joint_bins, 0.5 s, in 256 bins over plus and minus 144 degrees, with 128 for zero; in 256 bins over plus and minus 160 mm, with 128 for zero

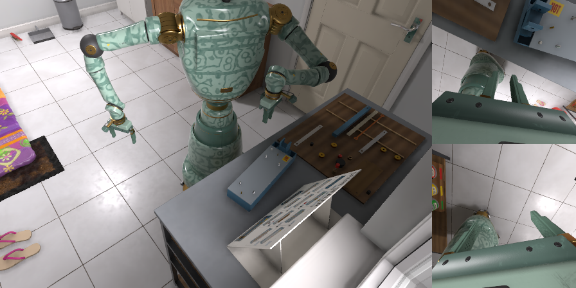R joints -24 85 -50 98 43 -17 88, 103 -523 682, 0 0 -100, -56 -83 0, 110. L joints 62 36 -68 124 112 -129 165, 370 124 936, 3 -2 -100, 62 -79 4, 27. Torso joints 345. Base. Camera 1238 -353 1798, -65 19 -73, 24 97 3

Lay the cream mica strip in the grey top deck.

128 128 128 128 128 128 128 255 121 147 139 129 128 135 123 63 127 128 128 128
